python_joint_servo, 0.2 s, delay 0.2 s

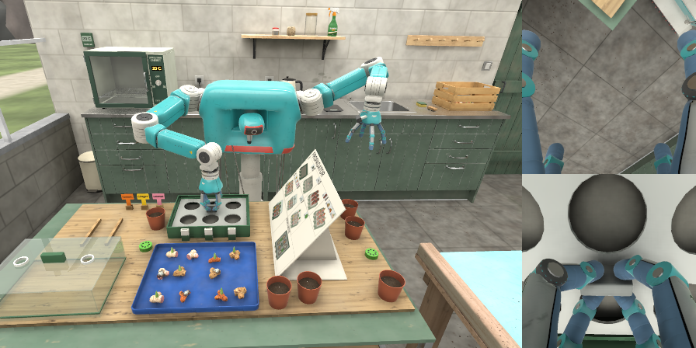R joints 76 36 -78 92 81 -82 20, 459 -114 73, 1 -1 -100, 63 78 -1, 16, tips 0 -15 122, 15 0 123, 0 14 123, -14 0 123. L joints 67 128 -62 129 -64 83 -71, 246 482 277, 0 0 -100, 0 -100 0, 126, tips 0 73 123, 73 0 123, 0 -73 123, -73 0 123. Torso joints 538. Base. Camera 1414 95 692, -89 -3 -45, -4 100 2
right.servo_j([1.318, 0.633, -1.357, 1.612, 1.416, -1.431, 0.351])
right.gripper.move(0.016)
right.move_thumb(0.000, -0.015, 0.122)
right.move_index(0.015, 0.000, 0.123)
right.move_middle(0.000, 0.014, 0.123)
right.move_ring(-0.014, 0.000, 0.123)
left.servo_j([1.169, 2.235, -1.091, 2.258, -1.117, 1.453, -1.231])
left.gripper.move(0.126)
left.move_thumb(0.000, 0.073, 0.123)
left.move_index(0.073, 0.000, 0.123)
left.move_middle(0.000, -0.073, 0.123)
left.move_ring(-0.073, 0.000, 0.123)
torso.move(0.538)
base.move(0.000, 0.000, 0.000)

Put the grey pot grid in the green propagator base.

right.servo_j([1.327, 0.640, -1.350, 1.622, 1.426, -1.442, 0.353])
right.gripper.move(0.027)
right.move_thumb(0.000, -0.023, 0.122)
right.move_index(0.023, 0.000, 0.123)
right.move_middle(0.000, 0.022, 0.123)
right.move_ring(-0.022, 0.000, 0.123)
left.servo_j([1.169, 2.236, -1.091, 2.258, -1.117, 1.453, -1.232])
